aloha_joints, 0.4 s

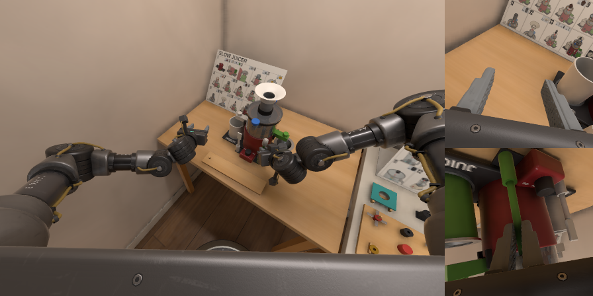R joints 85 33 -127 124 -16 -71 -50, 532 -167 114, 78 15 -61, -19 98 0, 9. L joints 57 31 -98 108 36 -66 -122, 627 112 147, 91 -15 -40, -16 -99 1, 60. Torso joints 762. Base. Head 1 53. Camera 124 1 669, 60 1 -80, 2 -100 0
[1.000, 0.536, -1.712, 1.886, 0.625, -1.144, -2.124, 0.54, 1.489, 0.583, -2.222, 2.172, -0.272, -1.248, -0.877, 0.08, 0.762, 0.000, 0.000, 0.000, 0.018, 0.930]

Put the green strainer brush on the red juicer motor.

[0.999, 0.535, -1.714, 1.884, 0.628, -1.142, -2.125, 0.54, 1.455, 0.594, -2.260, 2.152, -0.067, -1.244, -1.060, 0.00, 0.762, 0.000, 0.000, 0.000, 0.019, 0.930]
